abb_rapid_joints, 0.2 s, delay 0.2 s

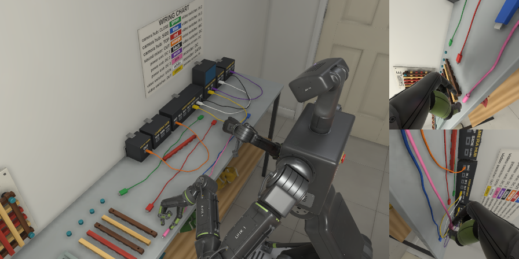R joints 11 10 -30 122 -48 -102 -12, 424 -266 918, 1 -83 -55, 100 1 0, 1, tips 15 35 124, 16 57 126, 7 45 62, -10 43 56, -22 42 51. L joints 26 56 -46 130 5 -102 38, 405 344 887, -2 60 -80, -100 -4 -1, 10, tips 15 -29 124, 15 -65 126, 6 -44 74, -10 -41 66, -21 -39 60. Torso joints 429. Base. Camera -73 905 1911, 42 -66 -62, -85 -52 -1
T_ROB_R: MoveAbsJ [11.3,10.1,-29.8,122.1,-48.5,-101.8,-12.4], vmax, fine, tool0;
T_ROB_R: g_MoveTo 1.1;
T_ROB_R: Set_thumb [14.9,35.3,124.3];
T_ROB_R: Set_index [16.1,57.4,126.1];
T_ROB_R: Set_middle [6.6,45.5,62.5];
T_ROB_R: Set_ring [-10.2,43.0,55.8];
T_ROB_R: Set_little [-21.8,41.7,50.8];
T_ROB_L: MoveAbsJ [25.5,55.8,-46.2,129.8,5.4,-101.8,38.2], vmax, fine, tool0;
T_ROB_L: g_MoveTo 9.8;
T_ROB_L: Set_thumb [14.9,-29.2,124.2];
T_ROB_L: Set_index [15.5,-64.6,125.8];
T_ROB_L: Set_middle [5.9,-43.5,74.1];
T_ROB_L: Set_ring [-9.7,-40.7,65.6];
T_ROB_L: Set_little [-21.0,-38.8,59.6];
Set_torso [429.2];
Set_base [0.0,0.0,0.0];

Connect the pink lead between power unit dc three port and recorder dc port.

T_ROB_R: MoveAbsJ [10.9,12.4,-26.8,123.5,-45.6,-100.6,-13.5], vmax, fine, tool0;
T_ROB_R: g_MoveTo 0.0;
T_ROB_R: Set_thumb [16.9,46.3,121.3];
T_ROB_R: Set_index [17.9,45.2,121.9];
T_ROB_R: Set_middle [6.5,44.7,62.7];
T_ROB_R: Set_ring [-10.6,43.5,55.1];
T_ROB_R: Set_little [-21.4,41.6,50.8];
T_ROB_L: MoveAbsJ [26.6,52.2,-48.3,129.8,3.2,-104.0,37.5], vmax, fine, tool0;
T_ROB_L: g_MoveTo 9.2;
T_ROB_L: Set_thumb [14.9,-29.2,124.4];
T_ROB_L: Set_index [15.1,-65.1,125.8];
T_ROB_L: Set_middle [6.2,-43.2,73.6];
T_ROB_L: Set_little [-20.7,-38.8,59.7];
Set_torso [430.1];
Set_base [0.1,-0.2,0.0];
